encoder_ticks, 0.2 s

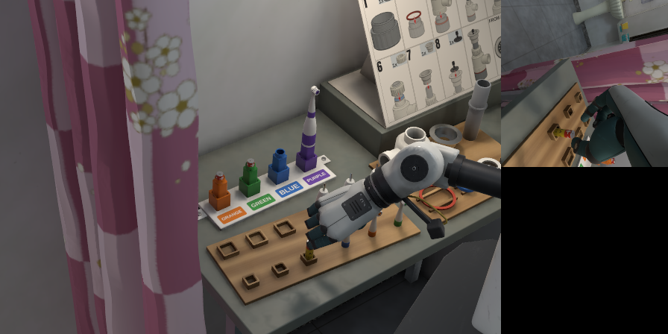R joints -13 34 104 -116 49 90, 391 -219 887, 52 -15 -84, 27 96 0, 16, tips 15 25 124, 15 68 125, 6 44 74, -10 40 66, -21 39 59. Torso joints 444. Base. Camera -25 711 1930, 39 -64 -66, -84 -55 4
1901,2438,3226,723,2607,3075,16,15,25,124,15,68,125,6,44,74,-10,40,66,-21,39,59,444,0,0,2048

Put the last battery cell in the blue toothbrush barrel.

1917,2417,3189,728,2607,3039,15,15,25,124,15,68,125,6,44,74,-10,40,66,-21,39,59,444,0,0,2048
